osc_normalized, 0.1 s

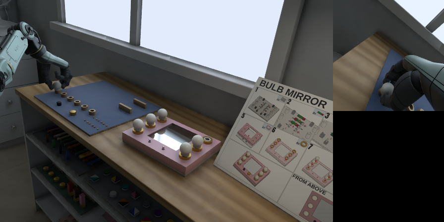R 520 376 46, 0 0 -100, 100 -9 0, 25, tips 19 33 148, 31 76 150, 8 78 150, -13 48 75. Base. Camera -21 -716 498, 69 58 -43, 67 -74 9

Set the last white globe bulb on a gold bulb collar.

[0.000, 0.000, 0.000, 0.000, 0.000, 0.000, 0.82, 0.000, 0.000, 0.000, 0.000, 0.000, 0.000, 0.000, 0.000, 0.000, 0.000, 0.000, 0.000, 0.000, 0.000, 0.000]
